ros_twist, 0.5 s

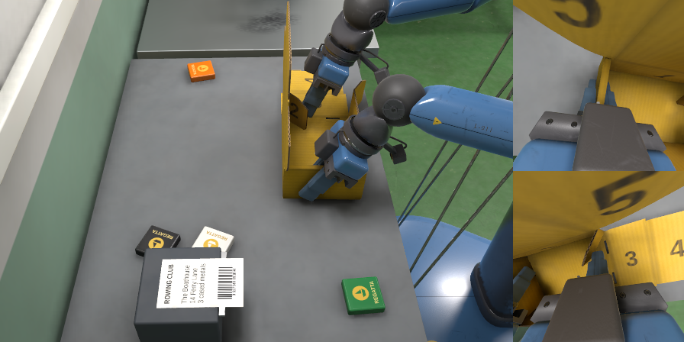R 407 -81 840, 38 7 -92, -12 -98 -13, 0. L 417 111 826, 53 0 -85, -3 -100 -1, 13. Base. Camera 505 714 1504, 0 -69 -73, -100 1 -1

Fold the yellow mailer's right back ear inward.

right_twist: {linear: {x: 0.044, y: 0.045, z: 0.002}, angular: {x: -0.21, y: -0.06, z: 0.17}}
right_gripper: {position: 0.000}
left_twist: {linear: {x: 0.000, y: 0.000, z: 0.000}, angular: {x: 0.00, y: 0.00, z: 0.00}}
left_gripper: {position: 0.005}
cmd_vel: {linear: {x: 0.000, y: 0.000}, angular: {z: 0.000}}
